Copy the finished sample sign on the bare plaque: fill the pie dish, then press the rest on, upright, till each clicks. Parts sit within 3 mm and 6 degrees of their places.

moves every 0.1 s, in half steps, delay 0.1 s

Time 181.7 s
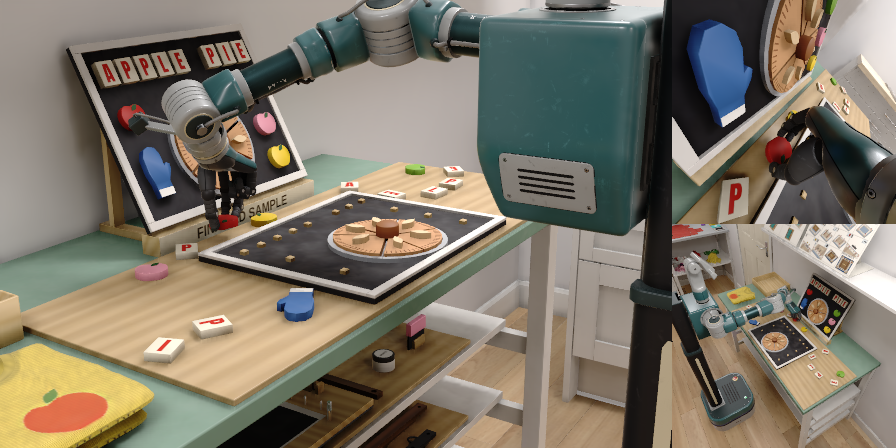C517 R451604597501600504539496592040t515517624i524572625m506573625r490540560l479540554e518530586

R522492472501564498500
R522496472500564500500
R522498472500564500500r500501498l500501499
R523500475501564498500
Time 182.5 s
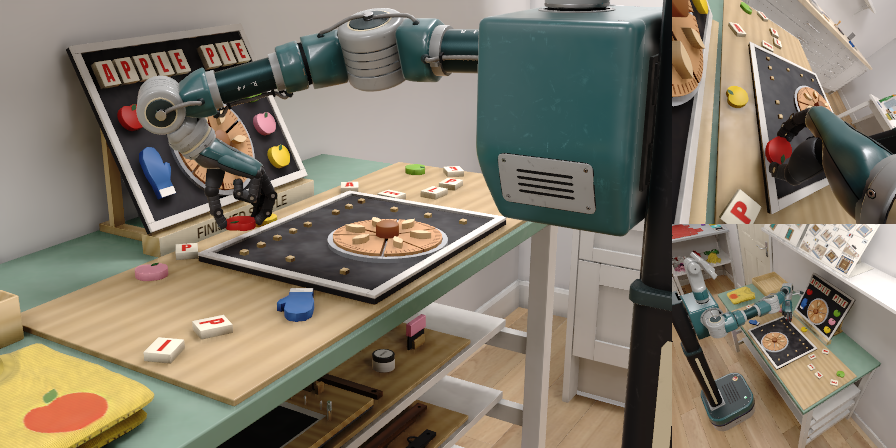C517 R460603587504600502597496525040t515517624i524572625m506573625r490542556l478541552e513538579

R523496475498564499500e503498508
R523498475500564500500
R523498475501564498500
R524498473500564500500
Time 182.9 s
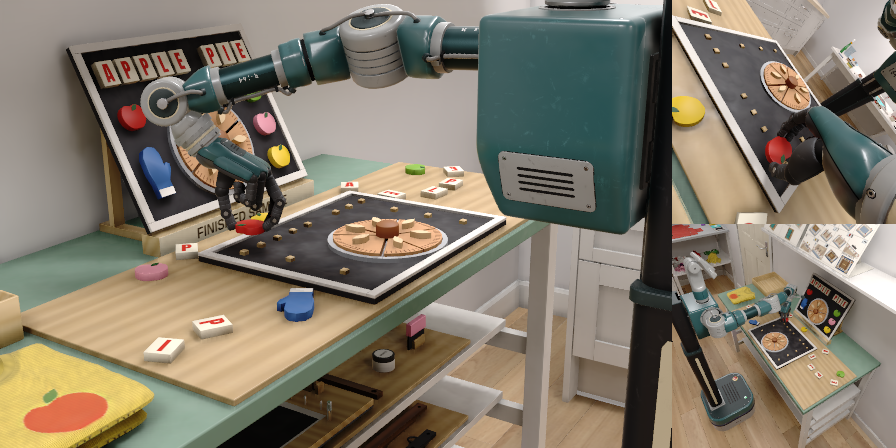C517 R464603582504600500598496480040t515517624i524572625m506573625r490542556l478541552e516537583

R524498473500564500500
R524498473500566500500e542494555
R524498473498566499500e547492554
R524498473498564499500
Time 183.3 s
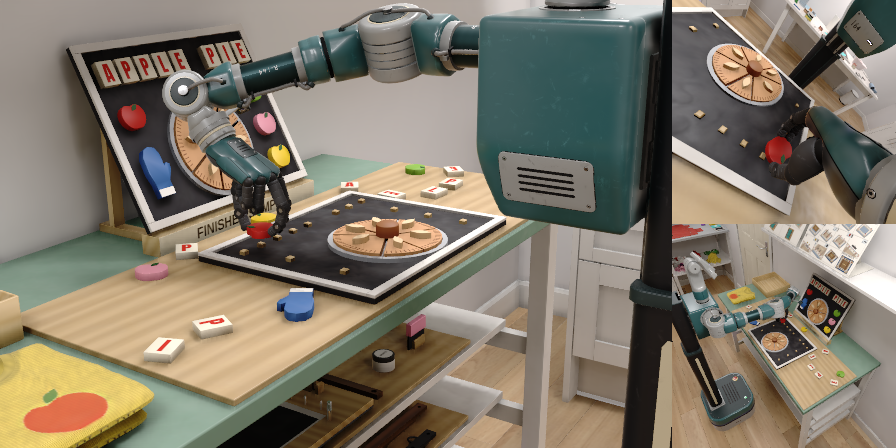C517 R469603577504600499578496438040t515517624i524572625m506573625r490542556l478541552e525536594

R524498473500564500500
R524498473499564502500
R524496473499564502500
R522498474499564502500
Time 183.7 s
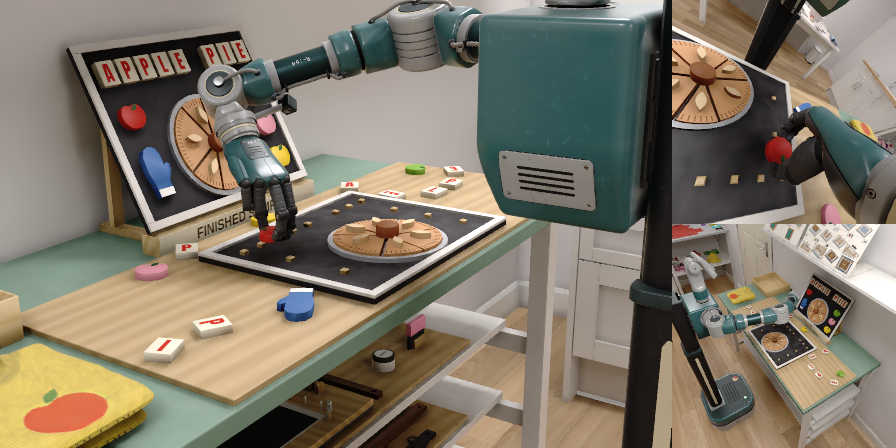C517 R474603571503600497543496410040t515517624i524572625m506573625r490542556l478541552e538534606

R522500472500566500500
R522502474500562500500
R517508479499546502500
R510514487499528502500
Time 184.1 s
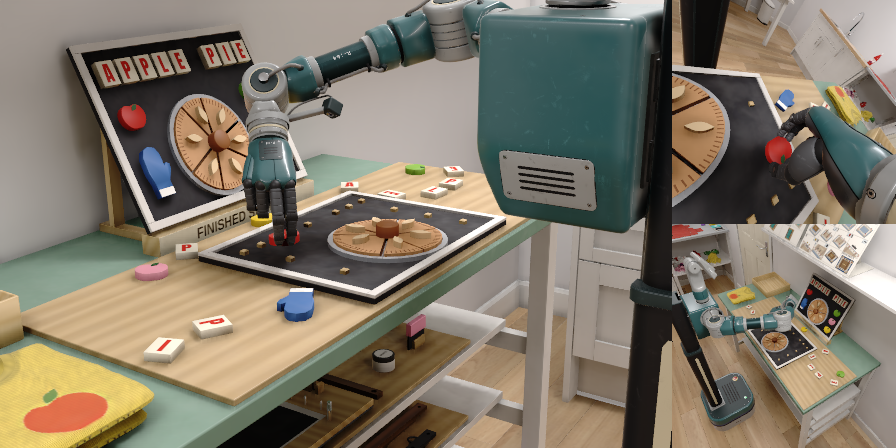C517 R478603567502600496500496400040t515517624i524572625m506573625r490542556l478541552e551532613

R505512493499514502500
R503506497500506500500
R502502496
hold
